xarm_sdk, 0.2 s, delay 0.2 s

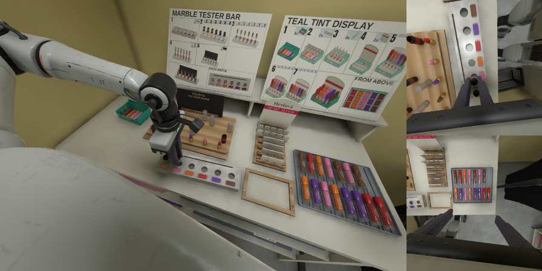R 420 -310 1131, 0 0 -100, 0 -100 0, 128. L 322 237 915, 0 0 -100, -97 -23 0, 20. Base. Head 28 49. Camera 139 36 1335, 57 31 -76, 47 -88 0
right.set_servo_cartesian([420.2, -309.8, 1131.3, -180.0, 0.0, -0.1])
right.set_gripper_position(850)
left.set_servo_cartesian([322.4, 237.5, 915.0, 179.9, 0.0, -76.9])
left.set_gripper_position(136)
base.move(0.0, 0.0, 0.0)
head.move(28.0, 49.4)

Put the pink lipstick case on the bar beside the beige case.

left.set_servo_cartesian([322.3, 237.1, 904.8, 180.0, -0.1, -77.0])
left.set_gripper_position(86)
base.move(-0.1, 0.0, 0.0)
